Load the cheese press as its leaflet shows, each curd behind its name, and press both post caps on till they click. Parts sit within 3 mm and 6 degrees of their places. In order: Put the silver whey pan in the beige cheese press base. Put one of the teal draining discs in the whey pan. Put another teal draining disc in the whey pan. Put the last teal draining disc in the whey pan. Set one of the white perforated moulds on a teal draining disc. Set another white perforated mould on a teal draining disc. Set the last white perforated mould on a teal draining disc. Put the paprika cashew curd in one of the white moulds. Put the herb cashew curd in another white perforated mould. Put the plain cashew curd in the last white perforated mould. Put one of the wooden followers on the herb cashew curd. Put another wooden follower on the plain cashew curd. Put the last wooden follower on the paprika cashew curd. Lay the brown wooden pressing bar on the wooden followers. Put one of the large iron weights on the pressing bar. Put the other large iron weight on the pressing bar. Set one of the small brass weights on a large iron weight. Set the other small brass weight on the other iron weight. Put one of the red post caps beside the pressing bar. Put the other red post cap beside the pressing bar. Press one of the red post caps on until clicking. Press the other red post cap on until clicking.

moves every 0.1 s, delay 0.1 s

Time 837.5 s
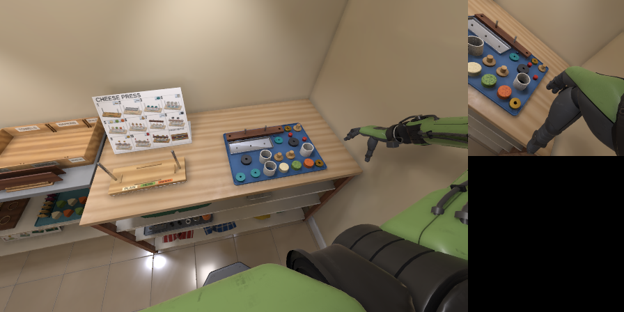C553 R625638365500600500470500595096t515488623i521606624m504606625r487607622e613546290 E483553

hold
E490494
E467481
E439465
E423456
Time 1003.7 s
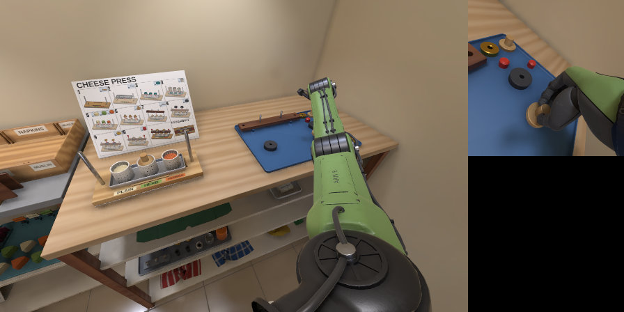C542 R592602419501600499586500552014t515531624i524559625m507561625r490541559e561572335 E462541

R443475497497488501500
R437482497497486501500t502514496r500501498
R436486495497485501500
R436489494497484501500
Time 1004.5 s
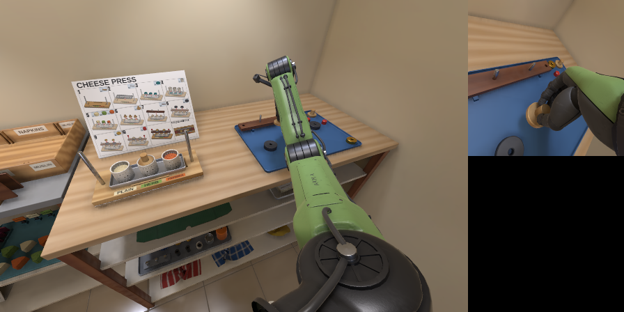C542 R542588415502600494557504582014t515531624i524559625m507561625r490542556e542580338 E462541

R436493488500480501500
R436493487501479501500
R436494486501479501500
R436494484501478501500
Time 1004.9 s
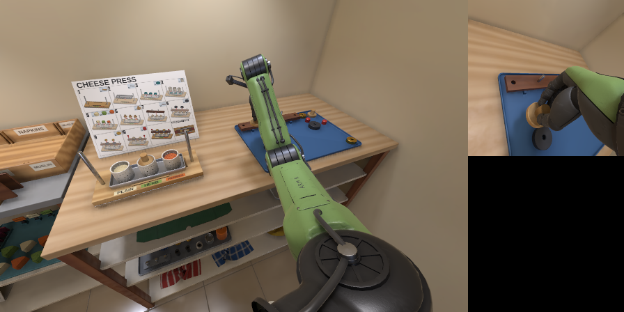C542 R515585409503600495530504595014t515531624i524559625m507561625r490542556e529584337 E462541

R436494483502478501500
R436493481502478501500
R437493479502478501500
R438493477501478501500
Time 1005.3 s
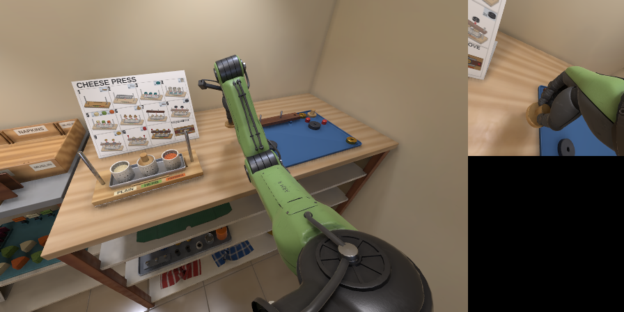C542 R489583402504600498499502600014t515531624i524559625m507561625r490542556e514587335 E462541

R439493475501479501500
R440493473501480502500
R441493470500480502500
R442493468500480501500
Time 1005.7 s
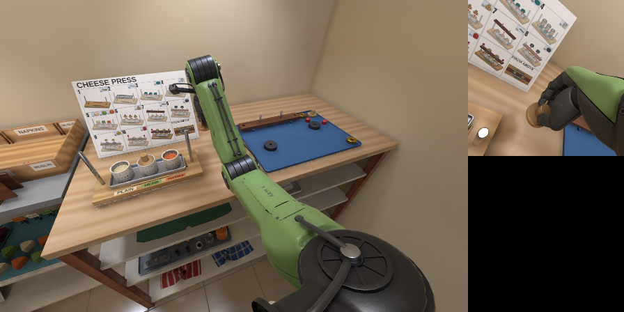C542 R464581391502600501469500595014t515531624i524559625m507561625r490542556e498587329 E462541

R443493467500481501500
R444493465499481502500
R444493463499482502500
R446494461499482502500
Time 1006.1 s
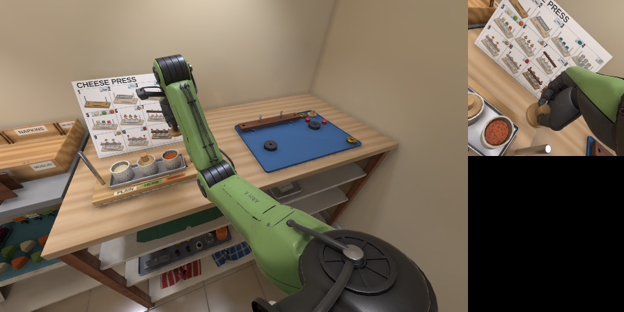C542 R441578377500600501444499583014t515531624i524559625m507561625r490542556e483585322 E462541

R447497460500482501500
R447500460500481501500
R449504460500482501500
R454513464500483501500
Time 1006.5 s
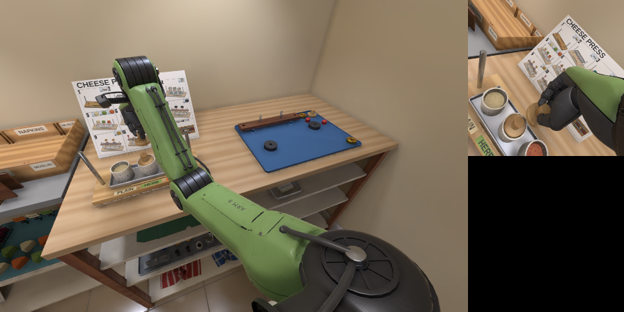C542 R419577361499600501424499565014t515531624i524559625m507561625r490542556e470583311 E462541

R463522470500486500500
R477525481499490499500
R490522491499495499500
R497513498500498500500
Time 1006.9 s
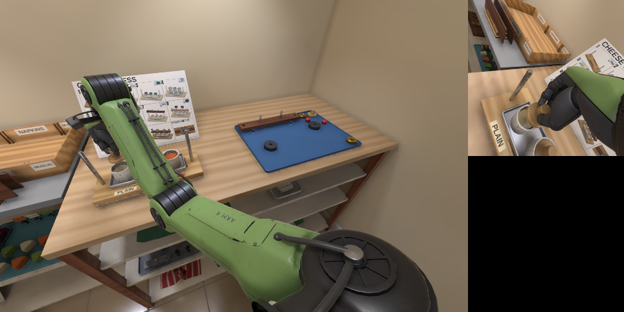C542 R406585351500600500413500550014t515531624i524559625m507561625r490542556e467587304 E462541

R499505499t502514496m499493497r500501500
hold
hold
R500502500501499500500
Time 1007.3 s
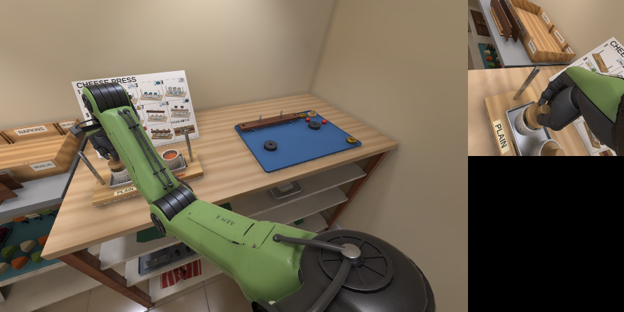C542 R406587351500600500413500549014t515531624i524559625m506561625r490543556e467588304 E462541

R500505500502498500500
R499506500502497500500
R499507500
R500508500
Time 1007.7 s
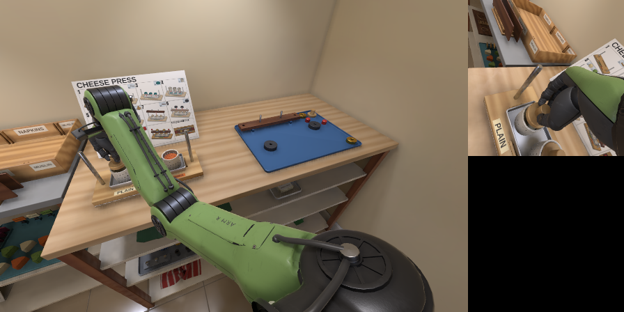C542 R405589351499600502411498547014t515531624i524559625m506561625r490543556e467589303 E462541

R501509500500499500500
R500508500
R500507500
R500504500
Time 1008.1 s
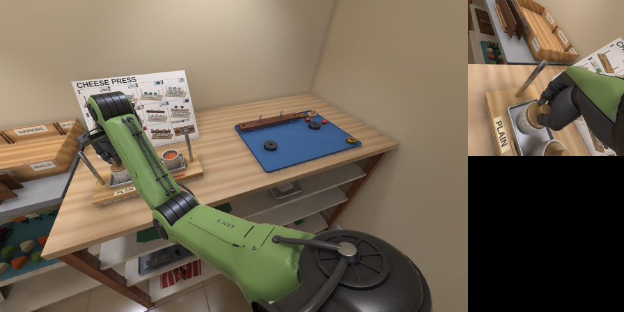C542 R405593351500600503411498546014t515531624i524559625m506561625r490543556e468592302 E462541

hold
hold
R500500500t501511497i498494498m500495498
Rt500504499i499498499m500498499
Rt500499500i500501500m500501500
